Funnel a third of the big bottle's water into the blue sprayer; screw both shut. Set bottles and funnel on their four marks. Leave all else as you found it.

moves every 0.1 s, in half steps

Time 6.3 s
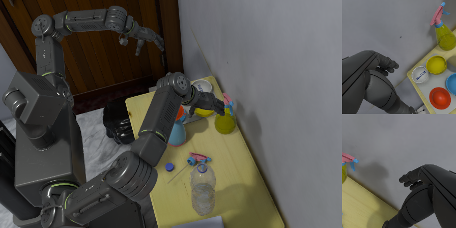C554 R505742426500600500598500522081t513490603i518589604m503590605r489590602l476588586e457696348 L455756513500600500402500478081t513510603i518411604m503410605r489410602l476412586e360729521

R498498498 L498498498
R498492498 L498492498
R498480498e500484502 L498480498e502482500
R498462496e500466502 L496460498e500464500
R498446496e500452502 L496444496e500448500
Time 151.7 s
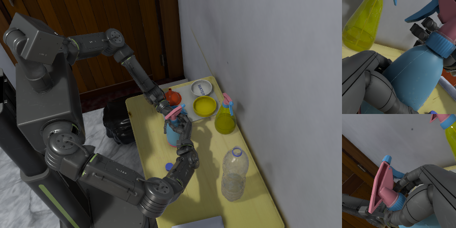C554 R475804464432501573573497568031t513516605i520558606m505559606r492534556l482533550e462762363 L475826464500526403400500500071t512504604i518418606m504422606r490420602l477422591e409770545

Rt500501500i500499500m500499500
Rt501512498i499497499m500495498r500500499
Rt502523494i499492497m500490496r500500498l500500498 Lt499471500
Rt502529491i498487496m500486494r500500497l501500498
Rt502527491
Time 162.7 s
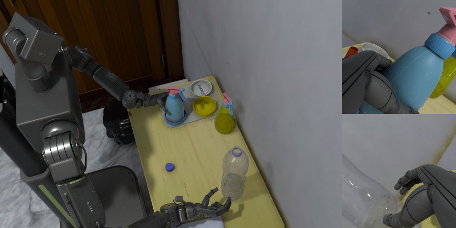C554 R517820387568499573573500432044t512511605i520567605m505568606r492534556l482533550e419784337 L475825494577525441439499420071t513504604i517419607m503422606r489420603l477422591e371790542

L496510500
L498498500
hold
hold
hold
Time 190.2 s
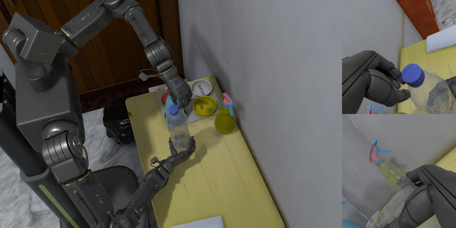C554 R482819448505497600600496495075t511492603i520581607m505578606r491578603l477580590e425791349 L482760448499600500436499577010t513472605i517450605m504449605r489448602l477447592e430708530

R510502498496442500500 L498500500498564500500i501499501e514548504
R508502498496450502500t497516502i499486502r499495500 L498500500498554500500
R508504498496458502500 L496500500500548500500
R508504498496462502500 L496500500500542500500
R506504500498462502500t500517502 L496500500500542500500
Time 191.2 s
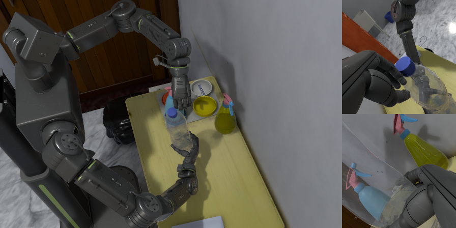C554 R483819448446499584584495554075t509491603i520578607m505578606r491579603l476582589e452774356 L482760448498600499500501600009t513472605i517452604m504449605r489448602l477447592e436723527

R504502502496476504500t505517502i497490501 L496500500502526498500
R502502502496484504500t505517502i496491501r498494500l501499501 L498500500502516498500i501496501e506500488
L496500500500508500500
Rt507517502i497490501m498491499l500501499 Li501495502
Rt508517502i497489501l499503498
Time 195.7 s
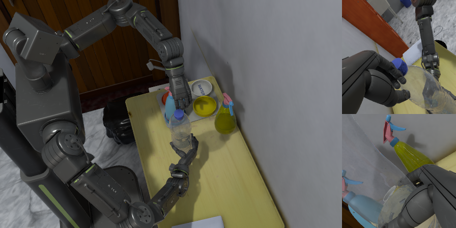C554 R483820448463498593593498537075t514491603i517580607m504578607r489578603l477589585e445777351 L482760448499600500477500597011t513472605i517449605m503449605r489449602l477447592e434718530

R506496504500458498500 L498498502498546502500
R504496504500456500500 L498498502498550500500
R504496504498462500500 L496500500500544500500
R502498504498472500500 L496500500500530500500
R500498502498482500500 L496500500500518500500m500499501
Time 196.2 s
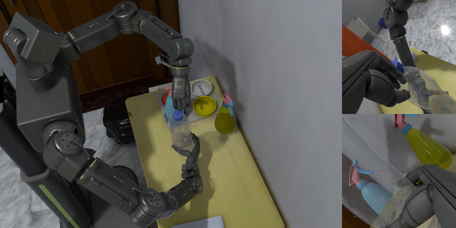C554 R483820448440498580580497560075t510491603i518579607m504578606r490579603l477589585e454773359 L482760448498600500508500600010t513472605i517449605m503450605r489449602l477447592e437724526

hold
hold
hold
R500498502498490500500t503517502i499488501r499493501 L496500500502512500500e502496492
R500498504498476500500 L496500500502526500500e509488478
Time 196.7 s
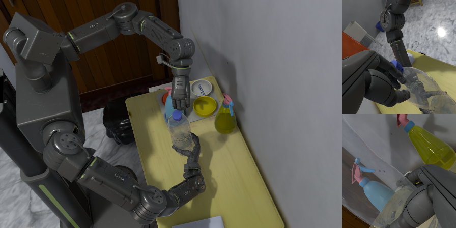C554 R483820448436498576576496564075t510491603i518579607m504578606r490580603l477589585e455773361 L481760448498600500513500599010t513472605i517449605m503450605r489449602l477447592e437724525

R502498506498456502500 L498500502502550500500e517482459
R504498510498442502500 L498500502500568500500m500498500e520470443
R500496508496444502500t505516502i498490501r500493501e510522604 L496500500500574502500e517432425
R498496506494464502500e498524566 L494502498500568502500e505388402
L496500498500550498500e493384404
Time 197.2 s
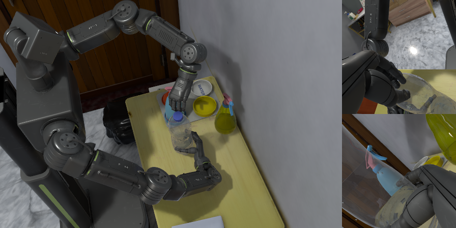C554 R483819449414499551551496586074t507492603i519578607m504579606r490581603l477589585e459775378 L481760448497600501557501582011t513472605i517449605m503448605r490452601l477447592e440713513

Rt508516502m498491499r499493501 L498496500500528496500m500501500r500496501
R498500500
Rt510516502 Lr500495502
Lr500495502
Rt511517502r498493501 Lr500494502
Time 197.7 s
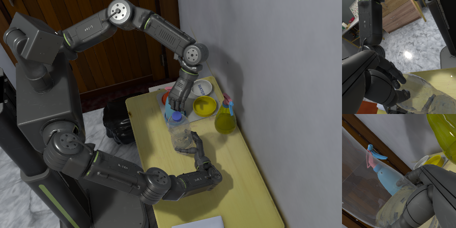C554 R483819449414499551551496586074t507492603i519579607m504579606r490581603l477589585e459776379 L481760449499600500563501577011t513472605i517449605m503449605r490451602l477447592e439704505

hold
L496498502502496500500r499494501
Rt512517502i497490501 L498498504502492500500
L498494508500486500500e497502518
L498488512500480500500r499495501e495506530
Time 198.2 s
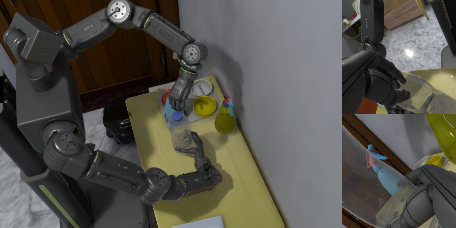C554 R483820448414499551551496586074t508493603i518579607m504579606r489582603l477589585e459776379 L482760449499600501559500581011t513472605i517449605m503449605r490449602l477447592e439703506

L498480512500472500500e489504542
Rt512517502 L498474514500464500500e486500546
L498464510500458498500e482498549
L498460510500454498500e480498549
L496458506500448500500r500498501e478498549
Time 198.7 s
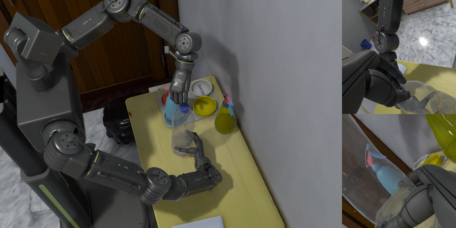C554 R483820449414499551551498586074t518493604i515581606m502579606r488579604l476589585e459776379 L482753452499600501534500594011t513472605i517449605m503449605r489445603l477447592e435703516

Rt504516501i501486502r501496500 L496462506500444500500r500502500e476500549
Rt501516501m501491500 L496472502500438500500r501504499e476504549
R498496500498500500500 L496482500500434498500e474496543
Rt498516501r501496500 L496490498498432498500e471478531
L496494496498432498500e467458517
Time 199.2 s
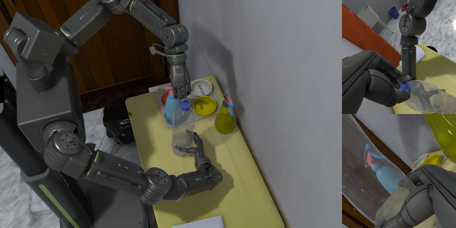C554 R483820449414499551551499586074t518493604i515582606m502579606r488579603l476589585e459776378 L482749452499600500486499599011t513472605i517449605m503449605r490449602l477447592e429701526

R496496500t497515501i501484502 L496496494498430500500
L496496494498428500500
Rt497515501m502491499r502495500 L496496494500426500500e457416466
L494496494500426500500
Rt497515501i501485502 L494496494500426500500
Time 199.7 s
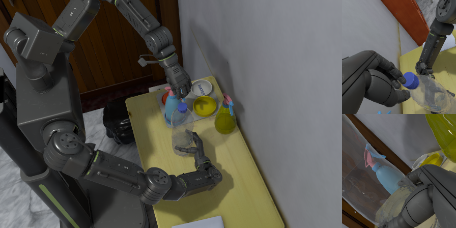C554 R483820449414499551551499586074t514493604i516581606m503579606r489580603l476589585e459775378 L482748450499600500437500578011t513472605i517449605m503449605r490449602l477447592e420685523

L494496494500426498500e455416416
L496496496500426498500e459428411
L496496496500426498500e465442409
L496496496500428500500e469456409
L496496496500430500500e477468417
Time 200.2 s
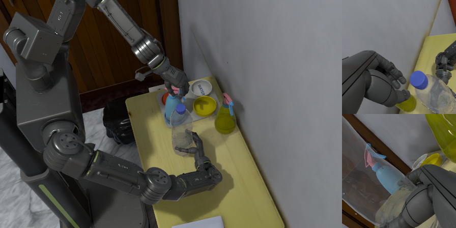C554 R483820449414499551551499586074t512493604i517581606m503579606r489580603l477589585e459775379 L481748449500600500406500533011t513472605i517449605m503449605r490449602l477447592e411669504

L496498496500434498500e486482431
L496498496500440498500e498492450
L496498496498454498500
L496498498498468498500e507504482
L496498500500482500500
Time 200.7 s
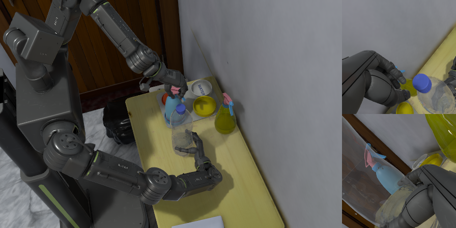C554 R483820448414499551551499586074t512493604i517581606m503579606r489580603l477589585e459775379 L481748448501600499400501497011t513472605i517449605m503449605r490449602l477447592e408666493

L496498500500492500500
hold
hold
hold
R496494500 Lt500505500i500495500m500494500r500495500l500495500
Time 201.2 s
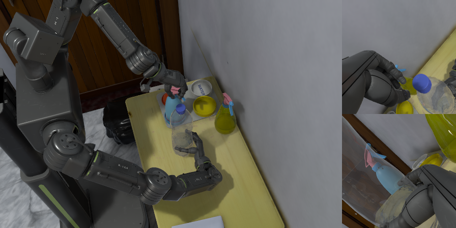C554 R483820449414499551551499586074t512493604i517581606m503579606r489580603l477589585e459775378 L481748448501600500400501495011t513472605i517449605m503449605r490449602l477447592e409666493

Lt500511500i500489500m500489500r500490500l500491500
R498492500500506500500 Lt500516500i500484500m500484500r500488500l500487500
R498490500498512498500 Lt500516500i500484500m500485500r500485500l500485500
R496490498496520498500 Li500490500r500489500
R494490498494526498500i501485502m501490500r500493501
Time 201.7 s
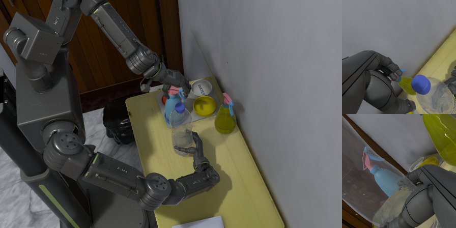C554 R483819449418500557557500582074t512493604i517581606m503580606r489580603l477589585e459774373 L481748448501600499400501495048t513491605i517430605m503430605r490431602l477429592e409666493

R494492496494532498500 Ll500498500
R494494496492536498500
R494496496492534498500
R496496496494530498500
R496496498496524498500
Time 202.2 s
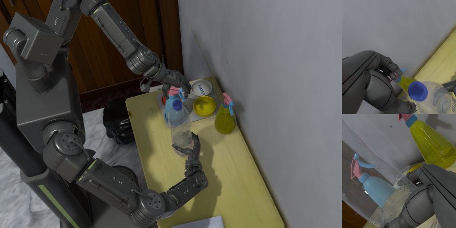C554 R483818448434505575575503566075t512493604i517581606m503580606r489580603l477589585e454772359 L481747448501600499400501495050t513492605i517430605m503430605r490429602l477428592e409666493

R496496498496516500500
hold
R498496500498504500500
hold
hold
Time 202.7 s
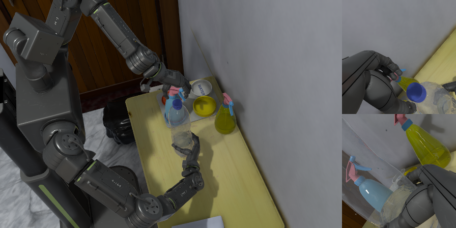C554 R483818448439506579579504561074t512493604i517581606m503580606r489580603l477589585e452772355 L481748448501600499400501495050t513492605i517430605m503430605r490429602l477428592e409666493

hold
hold
hold
R496496502
hold
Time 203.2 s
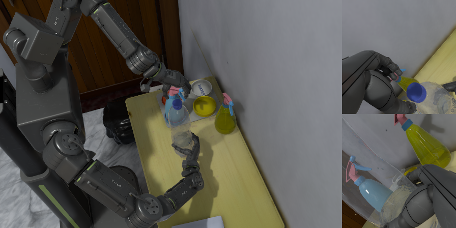C554 R483818448439506579579503561074t512493604i517581606m503580606r489580603l477589585e452772355 L481748448501600500400501495050t513492605i517430605m503430605r490429602l477428592e409666493

hold
hold
R496498500
R496502502
R496506502
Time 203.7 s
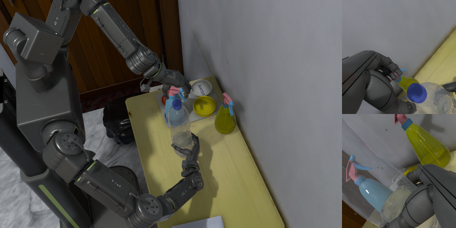C554 R482819448439506579579503561074t512493604i517581606m503580606r489580603l477589585e452773355 L481748448501600500400501495050t513492605i517430605m503430605r490429602l477428592e409666493

R498508502
R498510500
R498508500
R498506502
R498496500t501515502r501494501
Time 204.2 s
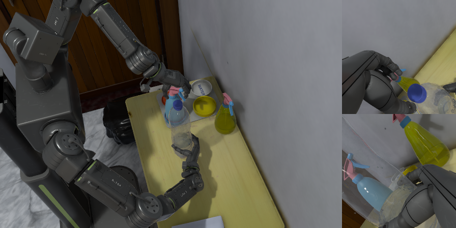C554 R482821448439506579579503561075t514493604i518581606m503579606r489580603l477589585e452774356 L481747448501600500400501495050t513492605i517430605m503430605r490429602l477428592e409666493

hold
R498494500
hold
hold
hold
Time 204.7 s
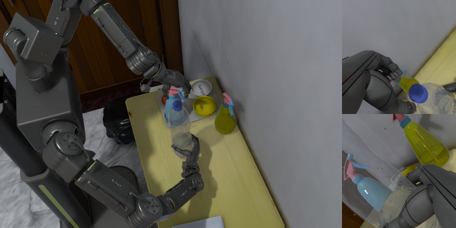C554 R482821448439506579579504561075t513491603i518580607m503578606r489579604l477589585e452774356 L481748448501600500400501495050t513492605i517430605m503430605r490429602l477428592e409667493

L496498502500498500500
L498504500500492500500e510506500
L498510500500482500500e520512497
L500522498500464500500e534522491
L502532496500448500500e547532484
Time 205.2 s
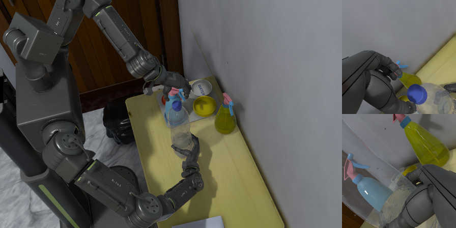C554 R482821448439506579579503561075t513491603i518580607m503578606r489579604l477589585e452774356 L482750448500600500402500481050t513492605i517430605m503430605r490429602l477428592e411668492

L502538496500444500500e553538478
L502536496500450500500e549538480
L498534498500466500500e539532485
L498530500500482500500e530528495
L496524502e524522503
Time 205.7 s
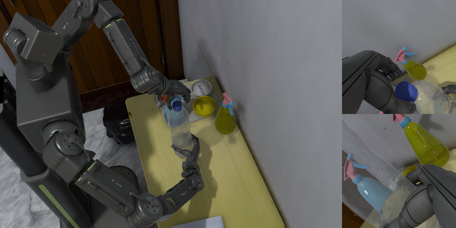C554 R483821448439506579579503561075t513491603i518580607m503578606r489579604l477589585e452774356 L482758447500600500411500454050t513492605i517430605m503430605r490429602l477428592e420675489

L496516502500498500500e520518509
L496508502e514512506
hold
hold
hold
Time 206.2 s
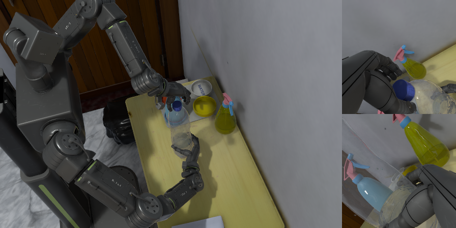C554 R482821448439506579579503561075t513491603i518580607m503578606r489579604l477589585e452774356 L482760447500600500411500454050t513492605i517430605m503430605r490429602l477428592e423677490

Lt500497500i500502500m500503500r500503500l500502500
Lt500492500i500508500m500509500r500508500l500507500
Lt500488500i500512500m500512500r500512500l500511500
Lt500489500i500512500m500512500r500512500l500510499
Lt500496500i500506500m500505500r500505500l500509500
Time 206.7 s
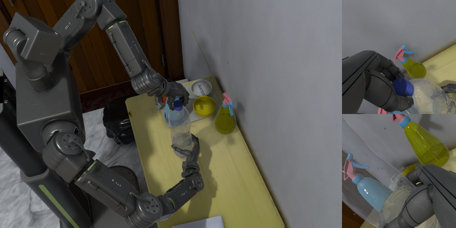C554 R483821448439506579579504561075t513491603i517580607m503578606r489579604l477589585e452774356 L482759447500600500411500454030t513483605i517441606m503441606r490442602l477439592e423677490

Li500501500m500501500r500506500l500504500
Lt500491498i500504499m500502499l500505500
Lt501482495i500508497m500504498
Lt501478494i500511497m500506498
hold
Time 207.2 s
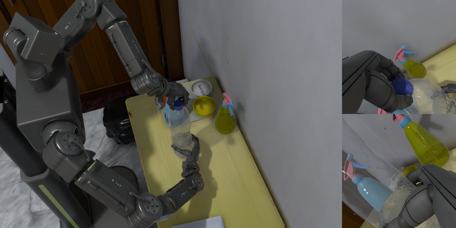C554 R483821448439506579579504561075t514491603i517580607m503578606r489579604l477589585e452773356 L482760447500600500411500454027t513481604i518442605m503441605r490446602l477445592e423677490

Lt500486497i499509498m501507498r500502500l500502500
hold
Rt499517502i500487502r500496500
R498498500502500500500
hold
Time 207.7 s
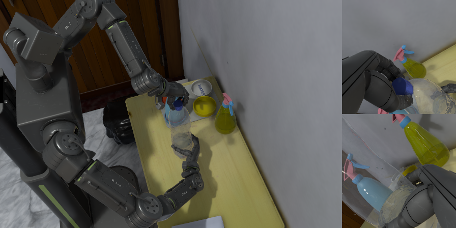C554 R483821448439506579579504561076t513491603i517582607m503578606r489579603l477589585e452774356 L482760447500600500411500454028t513482605i517442605m503441605r490448602l477447592e423677490

Ri500484502
R496496502
hold
hold
hold
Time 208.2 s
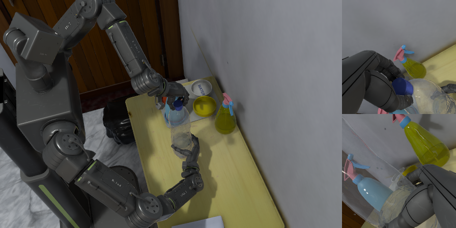C554 R482821448439505579579504561075t513491603i517580607m503578606r489579603l477589585e452774356 L482760447500600500411500454028t513482605i517442605m503441605r490448602l477447592e423677490

hold
Lt501479494i500512497m500508497
Lt501477493
L498498502500502500500i500513497m501509497r500501500l500501500
L498498502500504500500t501477493e508508512
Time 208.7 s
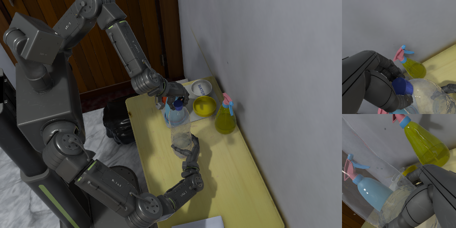C554 R482821448439505579579504561075t513491603i517580607m503578606r489579603l477589585e452774356 L482760447500600500411500454027t513481604i518443605m503441605r490448602l477447592e423677490

L496498500500514500500e515516531
L496498500500528500500e522526555
L496498502500544500500e527540581
Rt498516502i500486502r501495500 L496500502500558500500e523544591
L496500502498566498500t501475492i498514496m500510497
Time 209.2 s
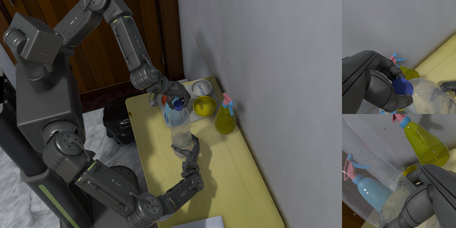C554 R482821448439505579579504561076t513491603i517581607m503578607r489579603l477589585e452774356 L482760447500600500402500481027t513481604i519443606m504441605r490449602l477448592e427682502

L496498502498570498500t501474491i498515495
L496498502500570500500t502471489i499516494m500512496
L496498500500570500500t502468488i499518494
L496498500500570500500
L496498502498572500500m501513496e500534554
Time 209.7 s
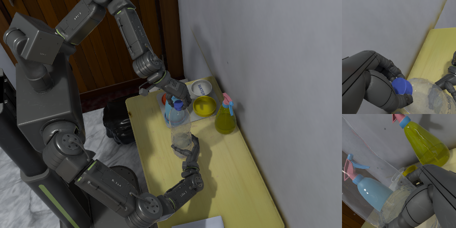C554 R482821448439505579579504561076t513491603i517581607m503578607r489578603l477589585e452774356 L482760447500600501406500533026t514480604i517443605m503441606r490449602l477448592e427689517

L496498502498570500500r500504498
L496498502498568500500
L496498502500566500500
L496500502500568500500
L496500502500570500500
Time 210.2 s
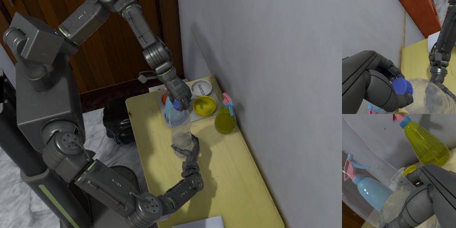C554 R482821448439505579579504561076t513491603i517581607m503578607r489578603l477589585e452774356 L482760447500600501434499575026t514480605i517443605m503442606r490451601l477448592e428699526

L496500502498570500500
L496498502498572500500
L496500502498572500500e524568501
L496500502500572500500t500469488m501513495r500501500
L496500500500572500500
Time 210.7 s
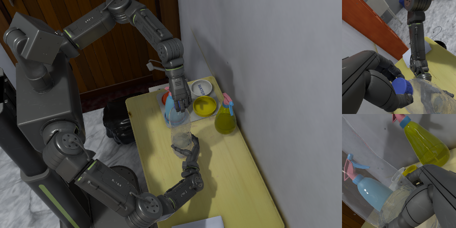C554 R482821448439505579579504561076t513491603i517581607m503578607r489578603l477589585e452774356 L481760447500600500481500598026t514480605i517443605m502442606r489451601l477448592e433714529

L496500502500570500500e527540469
L496500502498568498500
L496500502500560498500
L496500502500546500500
L498498500500530500500e513506474
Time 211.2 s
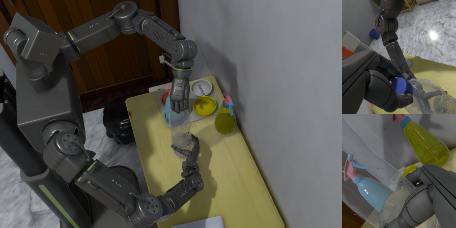C554 R482821448439505579579504561076t513491603i517581607m503578607r489578603l477589585e452774356 L481760447500600500526500597026t514480604i517443605m502442606r489450602l477448592e438721523

L498498500500516500500
Lt499469488r500501500
L496500502
Rt497517502i501484502m501493499
hold
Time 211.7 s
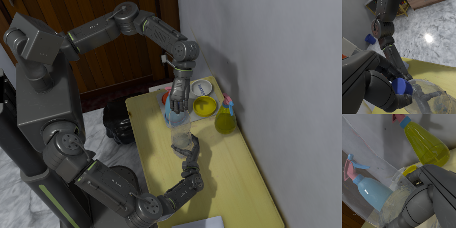C554 R482821448439505579579504561076t513491603i517581607m503578606r489578603l477589585e452774356 L481760447500600500530500595026t512480604i517443605m502441606r489450602l477448592e439721521

Lt500483496i500509498m501507498r501500500
Ri501486502 Lt501500500i500501500m500501500r500501500
Lt500501500i500499500m500499500r500499500l500499500
Lt500501500i500498500m500498500r500498500l500498500
Lt500501500i500498500m500498500r500497500l500497500
